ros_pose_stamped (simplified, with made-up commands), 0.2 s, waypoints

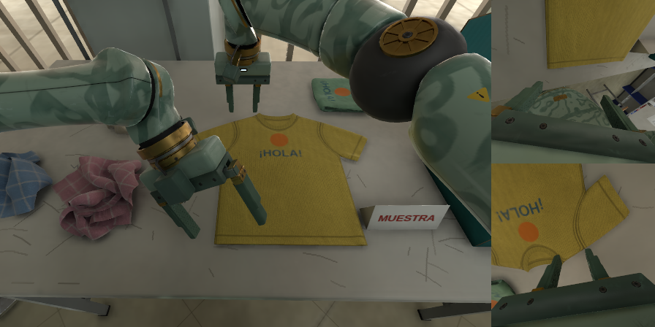R 661 6 61, 0 0 -100, 0 100 0, 45. L 353 33 91, -40 -46 -80, -3 -86 51, 110. Base. Head 0 52. Camera 213 0 411, 62 0 -79, 0 -100 0
right_pose: {position: {x: 0.6607, y: 0.0056, z: 0.0609}, orientation: {x: 0.000, y: 1.000, z: 0.000, w: 0.000}}
right_gripper: {position: 0.0454}
left_pose: {position: {x: 0.3534, y: 0.0329, z: 0.0905}, orientation: {x: 0.945, y: -0.067, z: -0.191, w: 0.256}}
left_gripper: {position: 0.1100}
base: {forward: 0.0000, left: 0.0000, turn_left: 0.000}
head: {pan: 0.000, tilt: 0.907}

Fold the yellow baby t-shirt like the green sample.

right_pose: {position: {x: 0.6603, y: 0.0058, z: 0.0608}, orientation: {x: -0.001, y: 1.000, z: 0.000, w: 0.000}}
left_pose: {position: {x: 0.3500, y: 0.0161, z: 0.0873}, orientation: {x: 0.974, y: -0.057, z: -0.150, w: 0.162}}
base: {forward: 0.0000, left: 0.0001, turn_left: 0.000}
